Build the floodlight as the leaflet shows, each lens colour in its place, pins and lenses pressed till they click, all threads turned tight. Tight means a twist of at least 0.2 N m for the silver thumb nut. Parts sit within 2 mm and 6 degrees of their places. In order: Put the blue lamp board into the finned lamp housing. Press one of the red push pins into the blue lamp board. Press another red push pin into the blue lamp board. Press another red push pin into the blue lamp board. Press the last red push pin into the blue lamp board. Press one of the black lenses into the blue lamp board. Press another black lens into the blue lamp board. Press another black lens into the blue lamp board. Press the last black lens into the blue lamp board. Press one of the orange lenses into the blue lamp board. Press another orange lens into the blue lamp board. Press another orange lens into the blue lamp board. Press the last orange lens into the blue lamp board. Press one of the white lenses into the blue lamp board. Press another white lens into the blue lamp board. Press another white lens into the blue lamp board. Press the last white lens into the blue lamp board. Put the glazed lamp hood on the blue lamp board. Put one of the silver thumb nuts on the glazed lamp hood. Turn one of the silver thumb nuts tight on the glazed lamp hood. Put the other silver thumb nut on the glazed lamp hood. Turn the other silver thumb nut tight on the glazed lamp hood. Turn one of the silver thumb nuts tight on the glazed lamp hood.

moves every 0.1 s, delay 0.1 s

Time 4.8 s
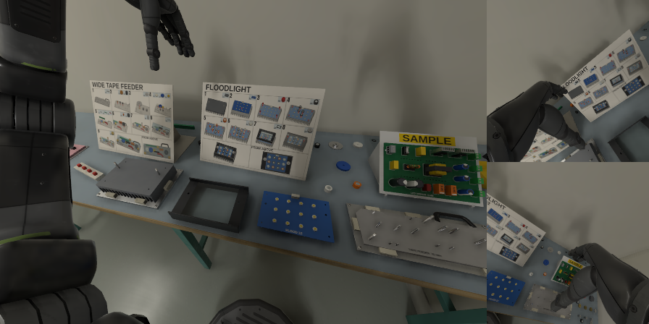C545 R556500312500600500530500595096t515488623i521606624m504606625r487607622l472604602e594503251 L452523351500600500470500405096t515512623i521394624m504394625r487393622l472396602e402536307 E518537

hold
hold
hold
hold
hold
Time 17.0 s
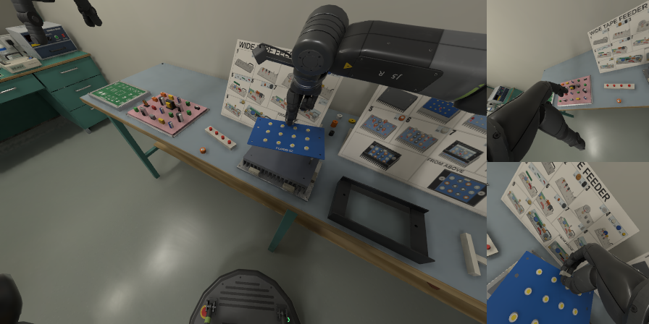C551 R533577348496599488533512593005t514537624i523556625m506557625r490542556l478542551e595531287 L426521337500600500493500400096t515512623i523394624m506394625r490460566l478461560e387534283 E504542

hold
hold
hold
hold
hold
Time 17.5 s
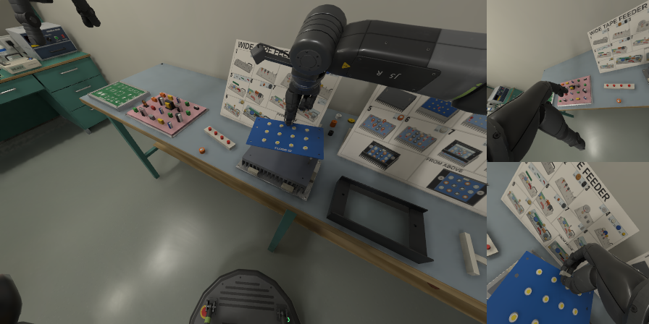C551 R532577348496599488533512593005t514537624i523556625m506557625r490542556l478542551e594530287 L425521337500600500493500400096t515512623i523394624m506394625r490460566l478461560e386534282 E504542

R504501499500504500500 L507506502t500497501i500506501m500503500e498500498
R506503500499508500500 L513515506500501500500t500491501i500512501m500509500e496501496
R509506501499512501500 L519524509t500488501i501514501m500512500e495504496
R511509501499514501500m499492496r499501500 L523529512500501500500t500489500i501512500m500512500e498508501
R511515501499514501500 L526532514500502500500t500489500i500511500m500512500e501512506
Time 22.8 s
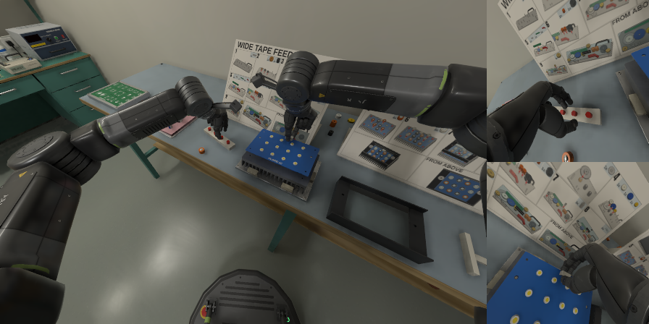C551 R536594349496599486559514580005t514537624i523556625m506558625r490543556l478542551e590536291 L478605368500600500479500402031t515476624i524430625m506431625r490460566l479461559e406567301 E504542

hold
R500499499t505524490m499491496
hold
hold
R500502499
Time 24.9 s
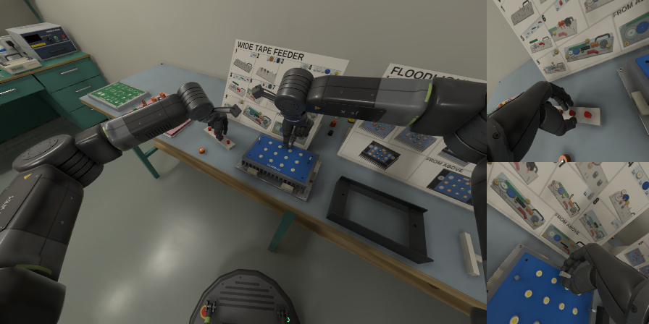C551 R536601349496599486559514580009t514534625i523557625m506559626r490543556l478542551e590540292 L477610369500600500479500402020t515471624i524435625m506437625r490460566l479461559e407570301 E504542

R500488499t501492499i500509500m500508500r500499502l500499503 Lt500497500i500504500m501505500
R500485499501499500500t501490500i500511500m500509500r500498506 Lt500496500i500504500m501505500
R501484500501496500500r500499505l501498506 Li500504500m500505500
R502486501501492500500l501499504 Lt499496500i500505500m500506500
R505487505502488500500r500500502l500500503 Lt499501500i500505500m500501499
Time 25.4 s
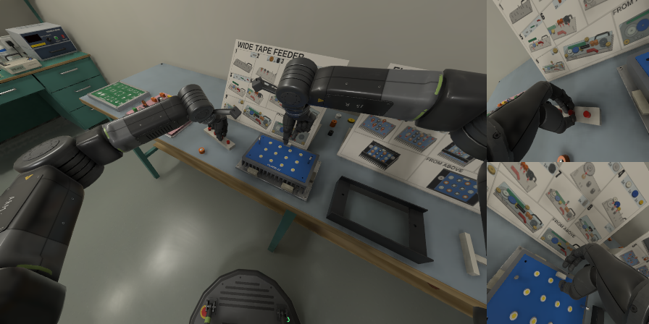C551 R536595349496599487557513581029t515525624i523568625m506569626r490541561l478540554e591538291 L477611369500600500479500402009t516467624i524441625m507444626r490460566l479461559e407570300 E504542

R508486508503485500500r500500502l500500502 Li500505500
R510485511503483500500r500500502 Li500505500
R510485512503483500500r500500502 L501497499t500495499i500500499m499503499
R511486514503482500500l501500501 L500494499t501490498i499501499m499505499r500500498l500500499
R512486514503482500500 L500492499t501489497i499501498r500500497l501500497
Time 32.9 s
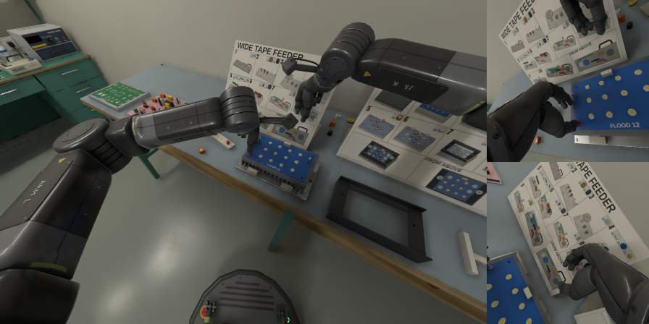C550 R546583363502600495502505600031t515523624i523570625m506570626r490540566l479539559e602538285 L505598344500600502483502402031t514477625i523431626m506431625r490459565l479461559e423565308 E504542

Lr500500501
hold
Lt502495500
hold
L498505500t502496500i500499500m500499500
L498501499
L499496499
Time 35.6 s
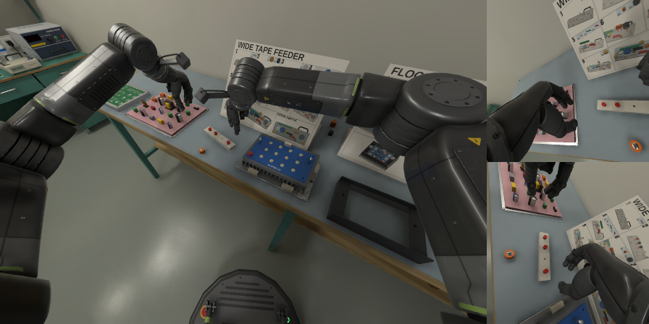C551 R490596362501600498475502597031t515523624i523570625m506570626r490540566l479539559e567542300 L447583381500600501481501402031t515476624i523430626m506430625r490460566l479461559e397558296 E504542

R486525499501495501500
R496519499501497501500
R501510499
hold
R501499499
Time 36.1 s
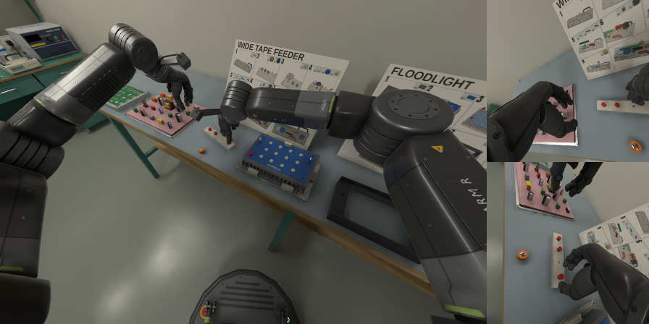C551 R484606362500600500469500595031t515523624i523570625m506570626r490540566l479539559e562549301 L448583380499600501481501402031t515476624i523430626m506430625r490460566l479461559e397558296 E504542

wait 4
R502498499 L502498499
hold
R502499499
hold
hold
R501504499t500501500i500499500m500498500
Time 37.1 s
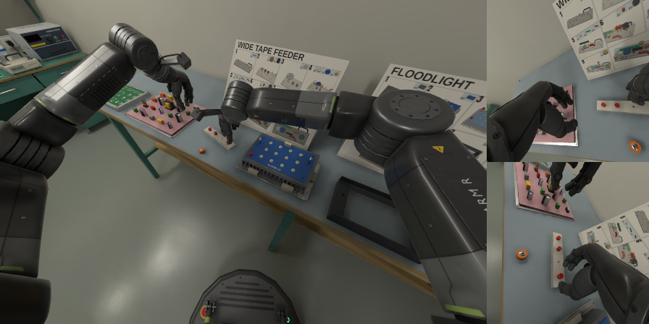C551 R484606362500600500469500595031t515523624i523570625m506570626r490540566l479539559e563549301 L448583381499600501481501402031t515476624i523430626m506430625r490460566l479461559e398558296 E504542

R500509498t500504500i500496500m500494500
R500510498t500504500
R500507498t500504500i500496500m501494499
R501505499t500504500i500496500m501494499
R501503499i500496500m500495500
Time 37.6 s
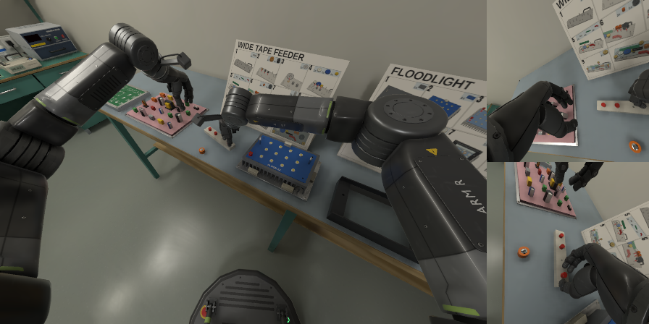C551 R484610362500600500469500595021t515528624i523565625m506563625r490540566l479539559e562551301 L448583381499600501481501402031t515476624i523430626m506430625r490460566l479461559e398558296 E504542

Rt500504500i500495500m500496500
Rt500504500i500495500m500496500
Rt500504500i500495500m500495500
Rt500504500i500495500m500495500
Rt500502500i500495500m499500500
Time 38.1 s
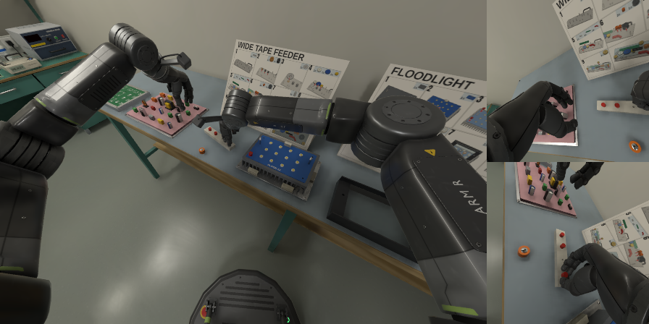C551 R484611362500600500469500595009t515533624i523558625m507556626r490540566l479539559e562552302 L448583381499600501481501402031t515476624i523430626m506430625r490460566l479461559e398558296 E504542

Rt500499500i500495500m500501500
R501498499i500495500
R501497499t500506499i500499499m500496499
R501494499t501510497i499499498m500495498r500500497l500500498
R501492499t501508498i499500499
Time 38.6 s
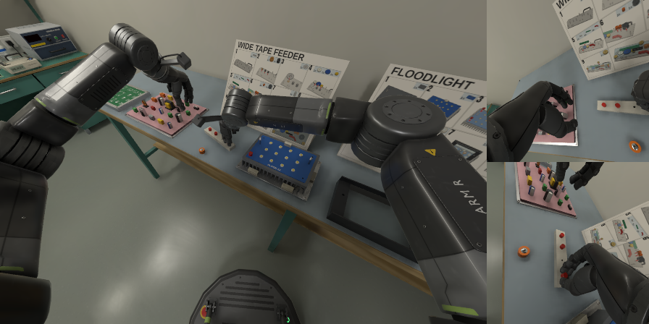C551 R484610362500600500469500595006t515533624i524554626m506555626r490540566l479539559e562551301 L448583381499600501481501402031t515476624i523430626m506430625r490460566l479461559e398558296 E504542

R501491499t501507498i499498499r500500497l500500497
R501490499t501507498i499496499r500500497 L502499498
R502482498m499495498l501501498 L510503496
R506473497501501500500t500508498r500500497l501501498 L520507494
R517466493501503500500r500501497l501501498 L531512491500501500500e509503506
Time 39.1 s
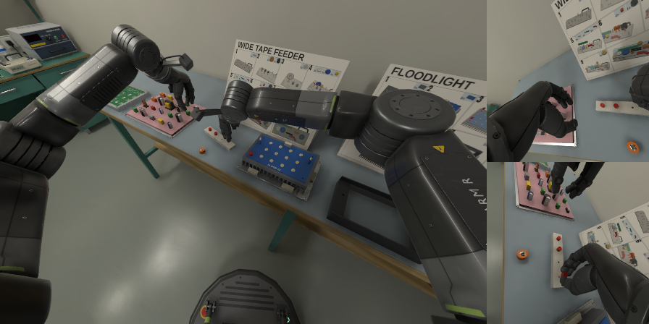C551 R485604362500600500470500595005t515535624i523555625m506555625r490540561l479540555e563549301 L450584380499600501481501402031t515476624i523430626m506430625r490460566l479461559e398558296 E504542

R530465488500504500500m500496498l500500498 L536515490
R541468484500504500500r500501498l500500498 L539520489
R547474482500504500500i499495498r500501498l500500498 L538526489499501499500
R549479481500504500500t501510497m500495498r500501498l500501498 L531531491
R549482481500503500500t501511497 L521532493
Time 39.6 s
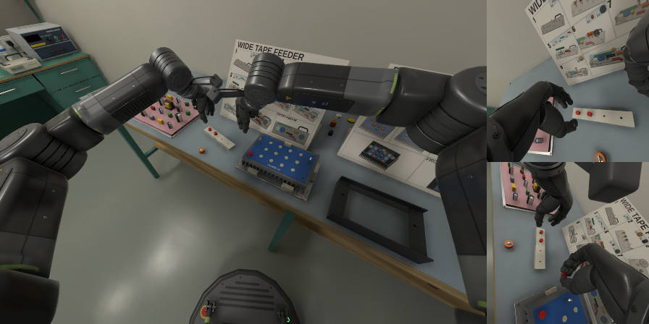C551 R502589355500600501476499597005t515535624i523554625m506555625r490541558l479541552e578539297 L468594375500600500479500402031t515476624i523430626m506430625r490460566l479461559e403562300 E504542

R548485481500503500500m500494497r500501499 L512529495
R546487482500503499500i499495498 L504522498
R537490485500502499500r500501499e532496480 L501511499
R528492488500502500500e522495484 L500504499e500499500
R515496493
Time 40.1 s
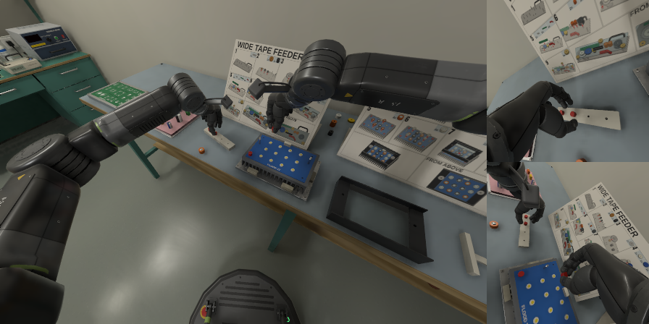C551 R524583347500600502481498598005t515535624i523554625m507555625r490543556l478541551e598536286 L472606374500600500479500402031t515476624i523430626m506430625r490460566l479461559e405569300 E504542

hold
hold
hold
R500499499
hold
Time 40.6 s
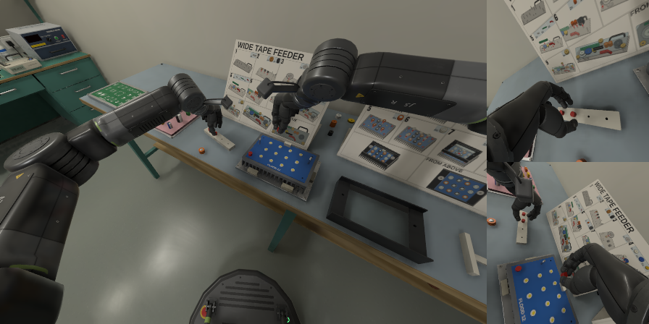C551 R526582346500600502482498598005t515535624i523554625m507555625r490543556l478541551e602536284 L472606374500600500479500402031t515476624i523430626m506430625r490460566l479461559e405568300 E504542

hold
L499498499
hold
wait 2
R512499501 L498504501t500496500i500506500m500505500
R526499502500502500500 L496510503
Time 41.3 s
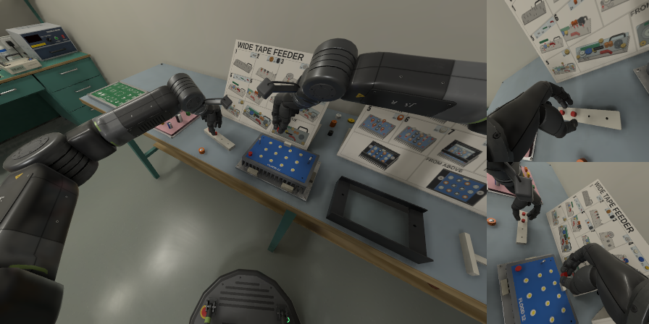C551 R526582346500600502482498598005t515535624i523554625m507555625r490543556l478541551e602535284 L472606374500600500479500402031t515476624i523430626m506430625r490460566l479461559e405568300 E504542

R540499504501503500500 L497512502t500496500i500506500m500505500
R548499505501504500500 L500508500t500496500i500506500m500505500
R551499505501504500500 L500504499i500506500m500505500
R548499505500504500500 L500502499t500496500i500506500m500505500
R540499504500503499500 Lt500496500i500506500m500505500
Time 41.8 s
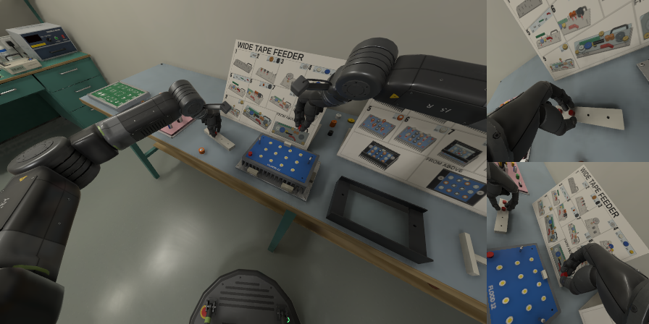C551 R545582348500600503487497599005t515535624i523554625m507555625r490543556l478541551e613539275 L470610375500600500479500402017t515470624i524440626m506438625r490460566l479461559e405570300 E504542

R529499503 L500500499t500496500i500506500m500505500
R515499501 Lt500496500i500507499m500505500
Lt500496500i500502499m500505500
Lt500501500m500505500
Lt500496499i499503499m500501499
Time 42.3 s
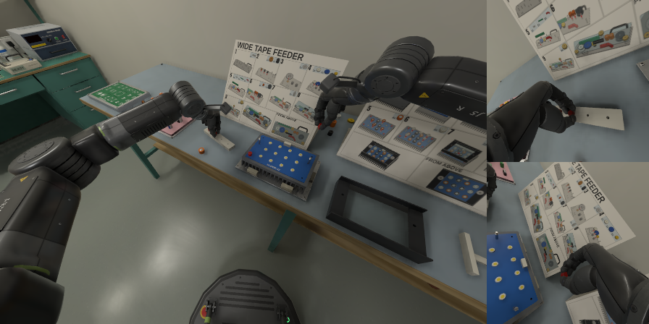C550 R558583350500600503489497599005t515535624i523554625m507555625r490543556l478541551e618541269 L470611375500600500479500402006t515467625i524447626m506445626r490460566l479461559e405570300 E504542

L499498499t500492498i499506499m500502498r500500498l500500499
L500497499t501490497m500502498r500500497l501500497
L500494499t501490497i499506498m500504498
L500492499m500505498r500500497l501499497
L499491499r500500497l500500498
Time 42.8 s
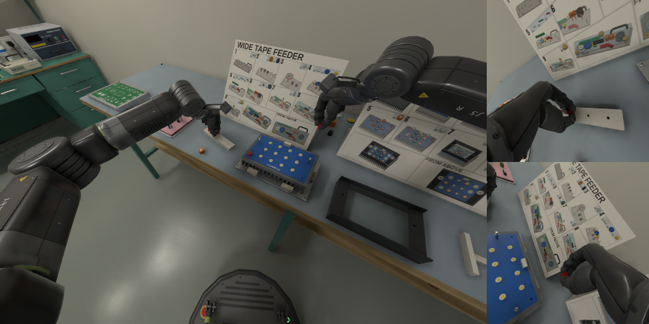C551 R558583350501600503489497599005t515535624i523554625m507555625r490543556l478541551e618541269 L471610375500600500479500402004t515465624i524448626m506445625r490460564l479461557e405570300 E504542

L499489499l500500498
L500482499500502500500r500500497l500500498
L502473498500505500500
L508464492500508500500r499500497l500499498
L516461484501510500500
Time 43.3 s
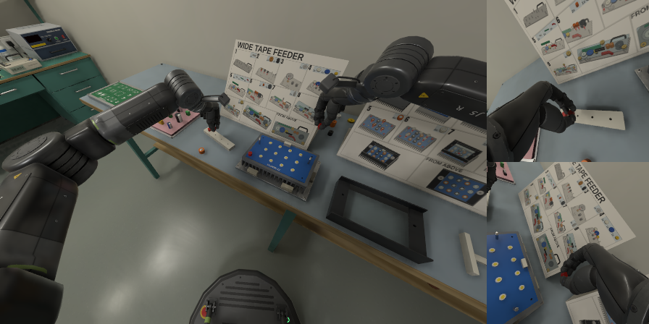C551 R558583350501600503489497599005t515535624i523554625m507555625r490543556l478541551e618541269 L471603375500600500476500403004t515466624i525448626m507445626r491460560l479460554e405567300 E504542

L527465476501512500500e505484504
L535474470500512500500r500499499l500499499e508487505
L539483466500511500500
L541489464500511500500
L541493463500510500500t502491498r500498499
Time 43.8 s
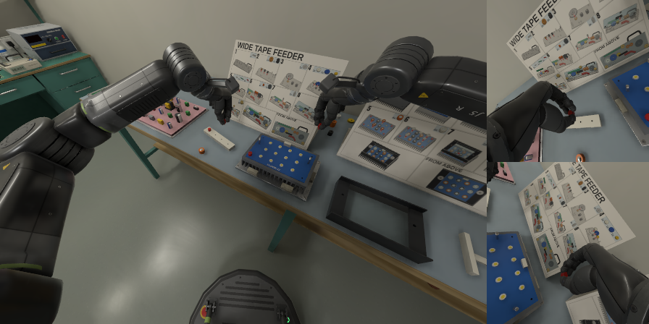C550 R558583350501600503489497599005t515535624i523554625m507555625r490543556l478541551e618541270 L485588363500600501458501409004t515466624i525448626m507445626r490459557l478459552e408560302 E504542

L541495464500510500500
L541497464501510500500
L541499464501509499500e522498508
L542500463500509499500e524497508
L541499464500509499500
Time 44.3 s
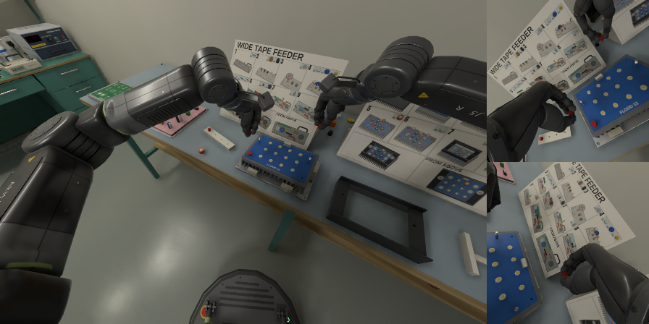C550 R558583350501600503489497599005t515535624i523554625m507555625r490543556l478541551e618541270 L506586345500600502443502418004t516466625i525448626m507445625r490457557l478459552e417560306 E504542

L541500464500510500500
L541501463500510500500
L540504464500510500500
L540506464500510499500
L537511467500510499500
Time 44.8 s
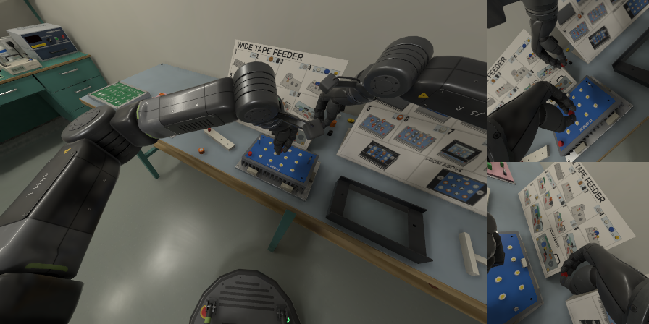C550 R558583350501600503489497599005t515535624i523554625m507555625r490543556l478541551e618541270 L527587326501600502429502429004t516466625i525448626m507445625r490457557l478459552e432559310 E504542

Rt500511496i499496498m499494497 L532515471501510499500e525507501
L520520481501509499500
L509520490500506499500
L501513496500503500500
L499504499500501500500
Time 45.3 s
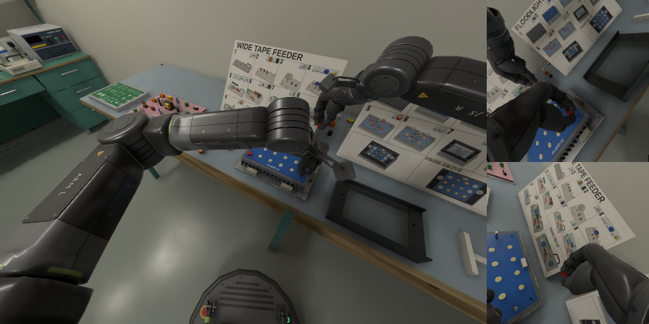C550 R558583350501600503489497599004t515535624i524555625m506555625r490543556l478541551e617541270 L541596315502600503419503441004t516466625i525448626m507445625r490457557l478459552e443564310 E504542

hold
hold
hold
hold
R497499499 L498499500
hold
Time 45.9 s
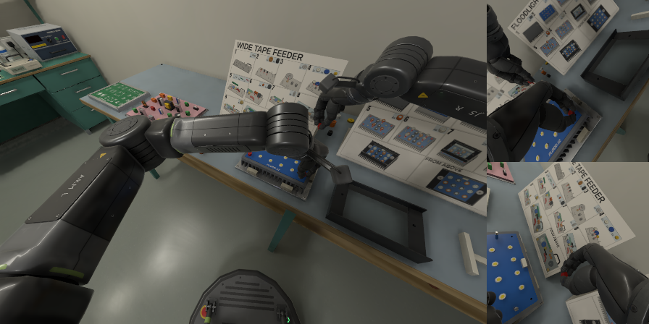C550 R558583350501600503489497599004t515535624i524555625m506555625r490543556l478541551e617541270 L541597315502600503419503442004t516466625i525448626m507445625r490457557l478459552e443565310 E504542

hold
L498499499
hold
hold
L500501500t502490497r500499499l500500499
L500502501
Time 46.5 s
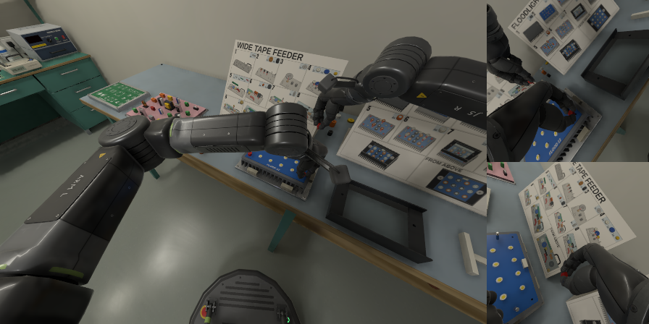C550 R558583350501600503489497599004t515535624i524555625m506555625r490543556l478541551e617541270 L541597315502600503419503442004t516466625i525448626m507445625r490457557l478459552e442565310 E504542

L500503500
L499502499
L499502499
L499502499
L499502499
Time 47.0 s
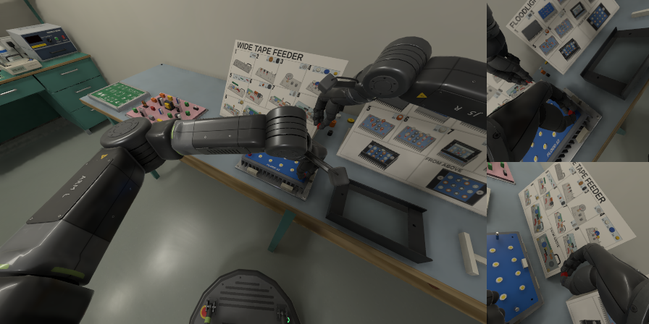C550 R558583350501600503489497599004t515535624i524555625m506555625r490543556l478541551e617541270 L541599315502600503419503442004t516465625i525448626m507446625r490457556l478459551e442566310 E504542

L499503499t501490497
Lt501489496i498506498m499506497
Lt501487496i498507498
hold
hold
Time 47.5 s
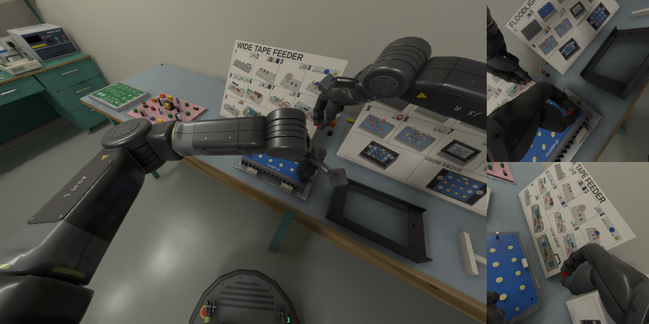C550 R558583350501600503489497599004t515535624i524555625m506555625r490543556l478541551e617541270 L541599315502600503419504442003t516465624i525448626m506446625r490457556l478459551e442566310 E504542

L498503500t502482494i497510496m500508496
L498504500t503479492i496511495m500510495
L498506500i496511495
L499508500t502479492m499510495
L499509499
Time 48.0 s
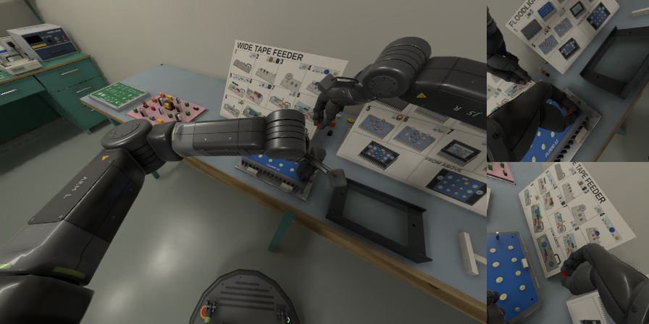C550 R558583350501600503489497599004t515535624i524555625m506555625r490543556l478541551e617541270 L541600315503600503419504442002t516464624i524448626m507446625r490457556l478459551e442567310 E504542

L499509499
hold
hold
L498503500
L498500499
hold
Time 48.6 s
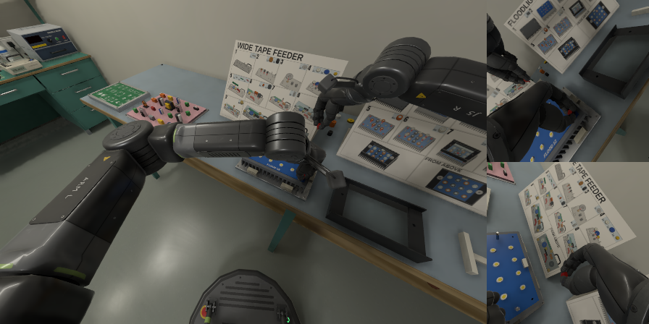C550 R558583350501600503489497599004t515535624i524555625m506555625r490543556l478541551e617541270 L541601315503600503419504442002t516464624i524448626m506446625r490457556l478459551e443567310 E504542

hold
R498498499501501500500
R499498499
R499498499500500500500
L499500499t501489497i498506498m500505498
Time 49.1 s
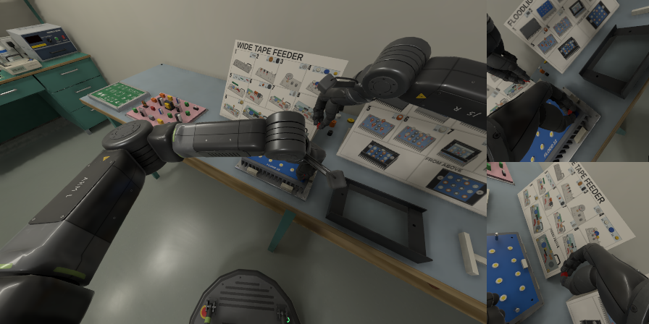C550 R557583350500600503490497599004t515535624i524555625m506555625r490543556l478541551e617541270 L541601315502600503419504442002t516464624i524448626m506446625r490457556l478459551e442567310 E504542

L499499499t500499500i500501500m500501500
L499497499t500501500i500499500m500499500
L499494499t500501500i500499500m500498500
R499499499 L500491500t500502499i499498499m500498499
L502488502t500502499i500497499m500498499
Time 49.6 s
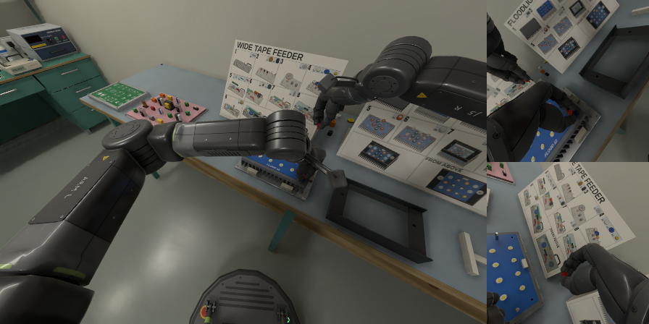C550 R557582350500600503490497599004t515535624i524555625m506555625r490543556l478541551e617541270 L541600315502600502419503442007t516466625i525446626m506444626r490457556l478459551e442567310 E504542

L506490504t500508500i500488500m500491500r500502504l500501503
L510495507t500510500i500486500m500488500r500501503
L509500507t500507500r500502507l501502506
L504503504t500502500r500501504
L501504500m500499500r500500504l500500503
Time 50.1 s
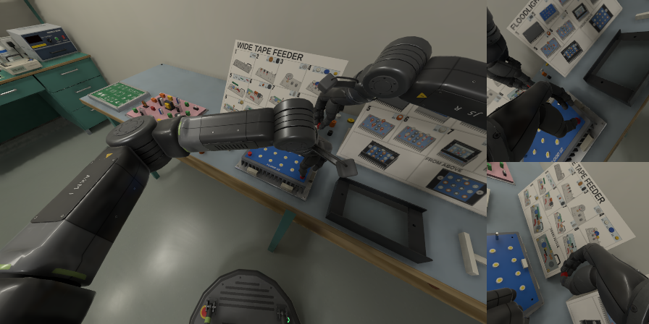C550 R558583350500600503490497599004t515535624i524555625m506555625r490543556l478541551e617541270 L545597318502600502419503442028t515475624i524432626m506432625r490458560l478460554e446565310 E504542

Rt499510497i499496499m499493496 L500504499r500500502l500500502
L500505499r500500502
L500506500t499499500
L499507501r500501502l501500501
Ll501500501
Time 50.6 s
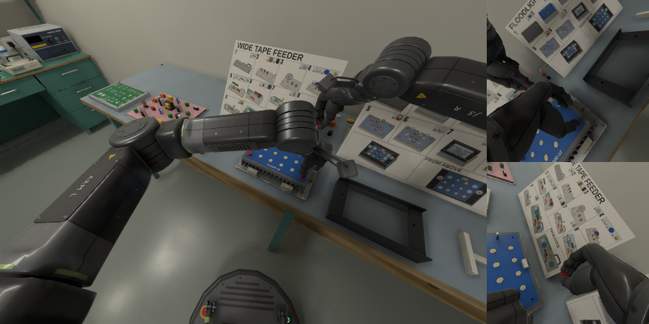C550 R558582350501600503490497599004t515535624i523555625m505554625r490543556l478541551e618541270 L546598318502600503419503442031t515477624i524431625m506431625r490459564l478461558e447566310 E504542

Lt500498501
Lt500497501
hold
hold
Lt500497500
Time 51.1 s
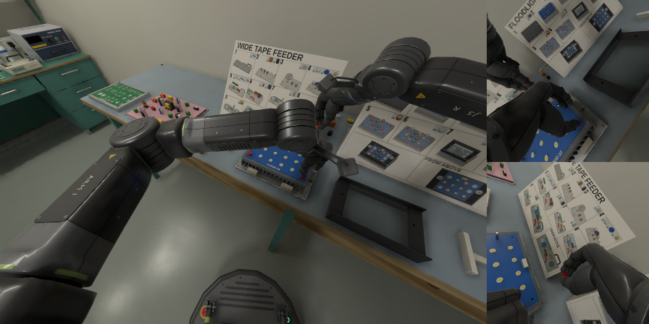C550 R558583351500600503490497599004t515535624i523555625m505554625r490543556l478541551e617541271 L546598319502600502419503442030t515476625i524431625m506431625r490460566l479461559e447566311 E504542

Rm500494498
hold
Lt500497499
L499506499t500498499i500499500m500499500
L498502499
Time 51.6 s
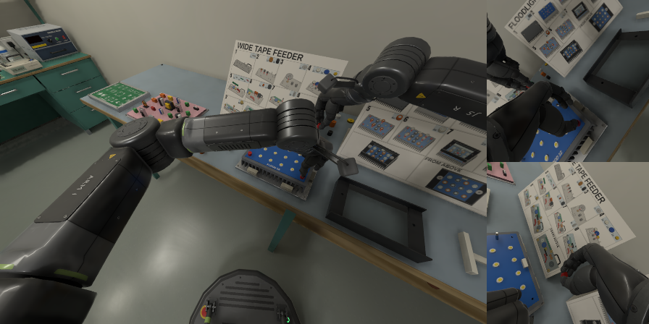C550 R558583351501600503490497599004t515535624i523555625m506554625r490543556l478541551e617541271 L546598319502600502419503442030t515476625i524431625m506431625r490460566l479461559e447566311 E504542

L498497499e497495501
L498491499
L497485500501499499500
L492478503501497499500t500501500
L484476510500494500500t500502500
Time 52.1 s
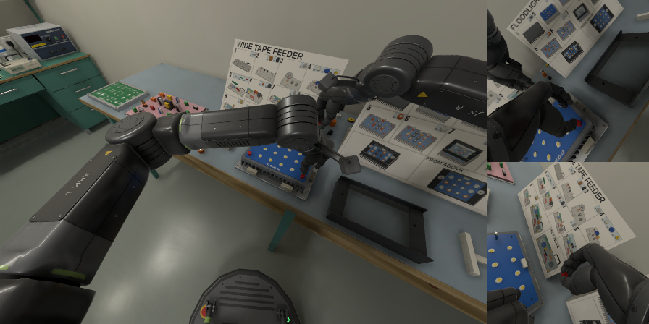C551 R557582350500600503490497599004t515535624i523555625m506554625r490543556l478541551e617541270 L545595318502600502419503441029t515474624i524430625m506430625r490460566l479461559e446563310 E504542

L471480520500491500500
R498502496e501497498 L460485529500490500500
R495509487 L454491534499490500500
R492515476 L453494535499490500500
R491523468 L453497534500490501500
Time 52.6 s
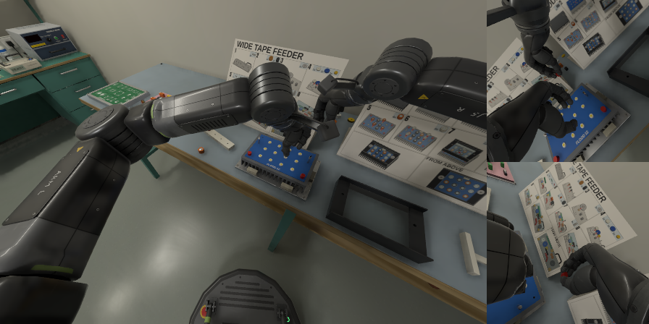C551 R557583348500600503490497599004t515535624i523555625m506554625r490543556l478541551e618540269 L530586329502600503428503430031t515476624i524430625m506430625r490460566l479461559e435559310 E504542

R491526468 L453498534500490501500e467498493
R493526476 L453498535500491500500
R495520487 L453499535500491500500
R497511494 L452500536499491500500
L453500535499491500500
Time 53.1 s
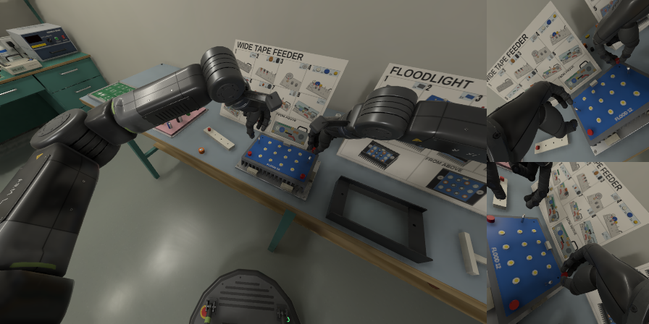C550 R554596336501600503490497599004t515535624i523555625m506554625r490543556l478541551e622545265 L506586348501600502441502419031t515476624i524430625m506430625r490460566l479461559e418559307 E504542

R500499499 L453499535500490500500
L454500534500490501500e482498492
L454503534500490501500
L454506534500490500500
L454512534500489500500
